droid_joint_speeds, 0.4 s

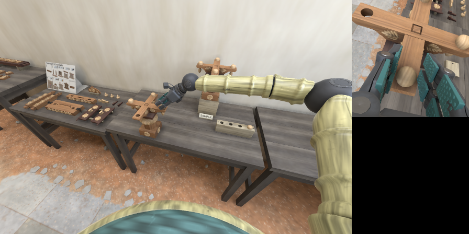R joints 100 25 78 100 109 35 -16, 742 200 267, 9 71 -69, 99 -12 0, 37. Torso joints 653. Base. Head 9 43. Camera 133 13 735, 73 12 -68, 16 -99 0

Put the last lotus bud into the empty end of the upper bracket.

[-0.01, 0.00, 0.00, 0.00, 0.00, -0.01, 0.00, 0.59, 0.000, 0.000, 0.000, 0.000, 0.00, 0.00]
